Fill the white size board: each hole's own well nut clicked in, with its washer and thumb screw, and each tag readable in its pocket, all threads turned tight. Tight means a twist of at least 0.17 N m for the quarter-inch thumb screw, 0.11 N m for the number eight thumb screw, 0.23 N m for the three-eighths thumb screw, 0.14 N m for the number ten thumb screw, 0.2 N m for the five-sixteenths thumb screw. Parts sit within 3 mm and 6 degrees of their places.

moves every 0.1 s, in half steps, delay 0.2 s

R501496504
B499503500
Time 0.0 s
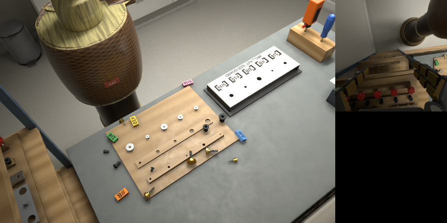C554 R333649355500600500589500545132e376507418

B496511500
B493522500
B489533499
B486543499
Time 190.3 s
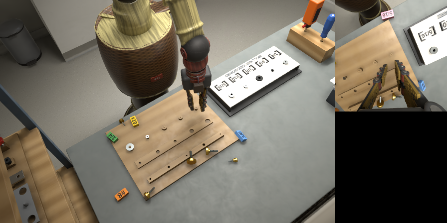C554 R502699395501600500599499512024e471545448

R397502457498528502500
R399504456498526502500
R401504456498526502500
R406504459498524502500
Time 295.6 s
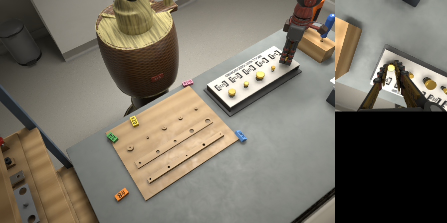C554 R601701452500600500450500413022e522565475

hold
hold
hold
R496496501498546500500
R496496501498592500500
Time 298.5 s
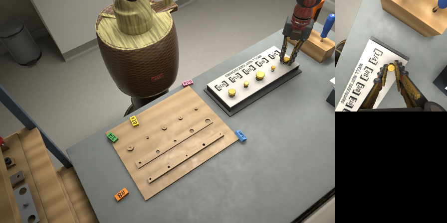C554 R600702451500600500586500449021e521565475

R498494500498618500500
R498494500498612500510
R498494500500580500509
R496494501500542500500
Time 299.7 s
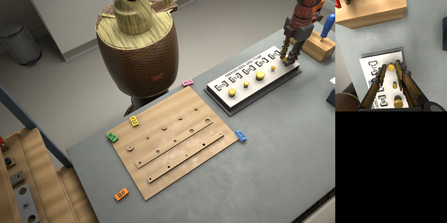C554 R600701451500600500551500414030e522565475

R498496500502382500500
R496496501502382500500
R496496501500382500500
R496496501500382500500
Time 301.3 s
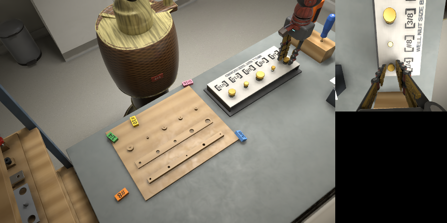C554 R601701452500600500436500577030e522566475

R498496500500382500500
R498496500502380500500
R498496500502380500500
R496496501500382500500
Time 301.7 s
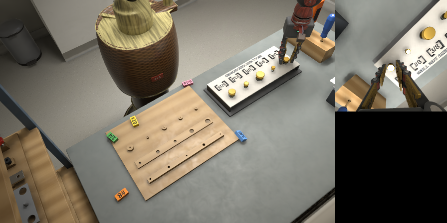C554 R601701451500600499400500506030e522566475

R496496503500382498500
R496496503500388500470
R496496501500420500500
R498496500500458500500
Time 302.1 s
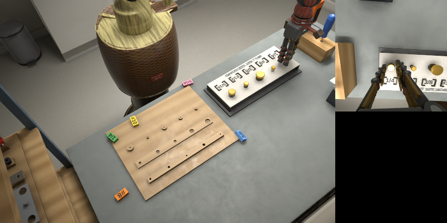C554 R601701452500600500428500430030e521566475

R498498500
hold
R496498501500500500500
hold
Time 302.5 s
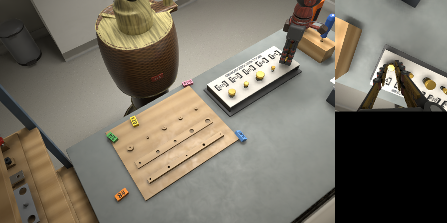C554 R601701452500600499450499413022e521566475

hold
R496498501500546500500
R496498501500592500500
R496498501500616500500
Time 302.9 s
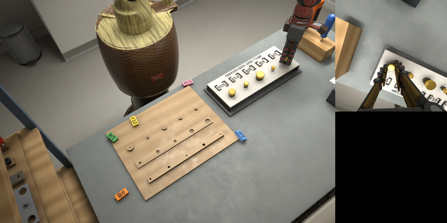C554 R601701452500600500449500414021e521566475

R496498501500618500500
R496498501500618500500
R496498501500618500500
R496498501498618500500
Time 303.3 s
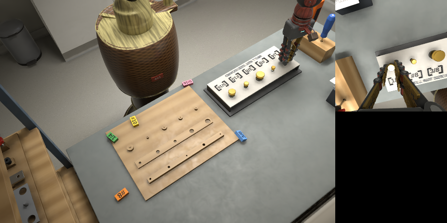C554 R601701452500600500403500476021e521566475

R496498501498618500500
R496498501500618500500
R494498501500618500500
R494498501500618500500
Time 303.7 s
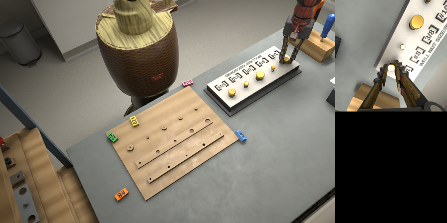C554 R601701451500600500416500555021e521566475

R494498501500618500500
R496496501500620500500
R496496501500620500500
R496496501498618500500
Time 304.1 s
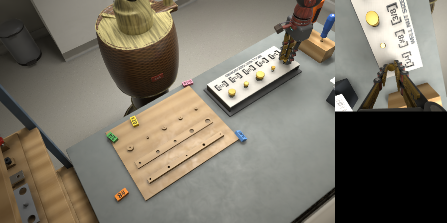C554 R601701451500600500483500599021e521566475

R496496503498618500500
R496496503500618500500
R496496503500618500500
R496496501500618500500
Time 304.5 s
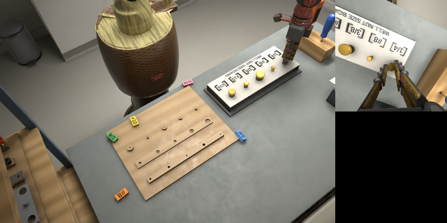C554 R601701451500600500561500579021e521566475

R496496501500618500500
R496496501500618500500
R496496501498618500500
R496496501498618500500
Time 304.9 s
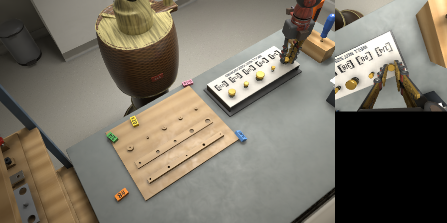C554 R601702451500600500600500509021e521566475

R496496501500618500500
R496496501500618500500
R496496501500618500500
R496496501500618500500
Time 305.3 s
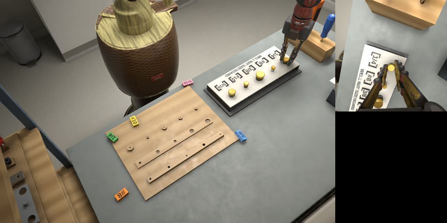C554 R601702451500600500574500433021e521566475

R496496501500612500510
R496496501498580500509
R496496501498542500500
R498496500500516500500
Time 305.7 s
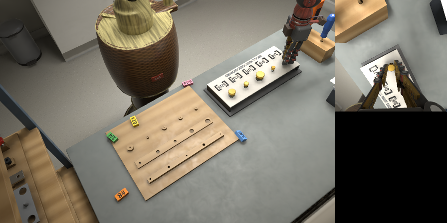C554 R601702452500600500505500400021e521566475

R500494500500496500500
R500496500500454500500
R498496502500412500500
R496496503500388500500
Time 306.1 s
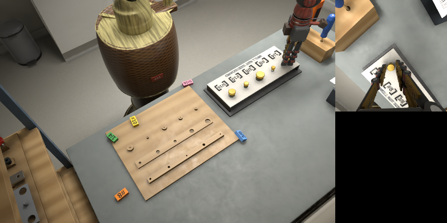C554 R600702451500600500498500400030e521566475

R496494501500382500500
R498496500502380500500
R498496500502380500500
R498496500500382500500
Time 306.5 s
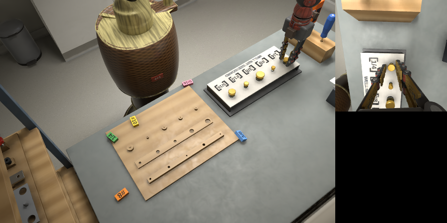C554 R600701452500600499568500426030e521566476

R496496501500382500500
R496496503500382500500
R496496501500382500500
R498496500500382500500
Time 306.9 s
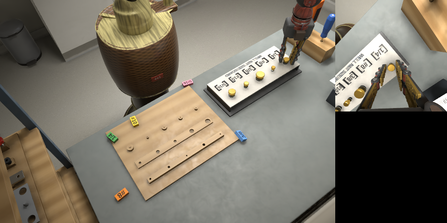C554 R600702451500600500600500500030e521566475

R498496500500382500500
R498496500500382500500
R498496500500382500500
R496496501500382500500
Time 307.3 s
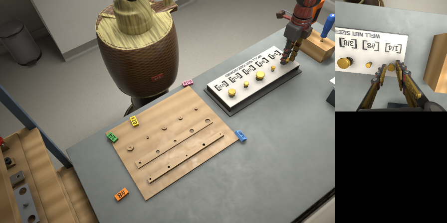C554 R601702451500600500568500573030e521566475

R496496501500382500500
R496496501500380500500
R498496502500380500500
R498496502500382500500
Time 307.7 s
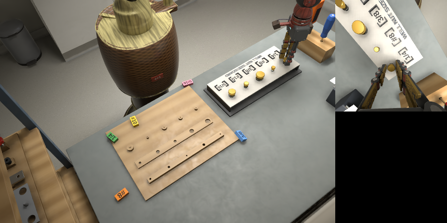C554 R600702451500600500492501600030e521566475

R498496502500382500500
R496496501500382500500
R496496501500382500500
R496496501500382500500
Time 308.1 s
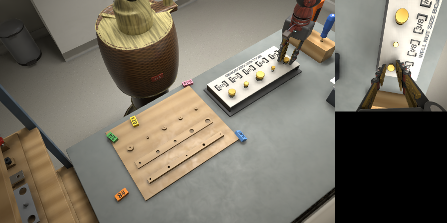C554 R601702452500600500421500561030e521566475

R498496500500382500500
R498496500500382500500
R498496500500382500500
R496496503500382500500
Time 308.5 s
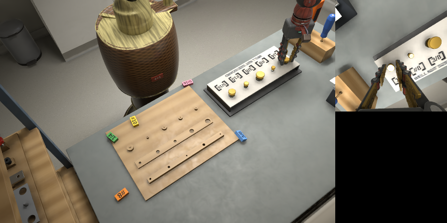C554 R600702451500600500401500484030e521566475

R496496503500388500470
R496496501500420500500
R498496500500458500500
R498498500500486500500
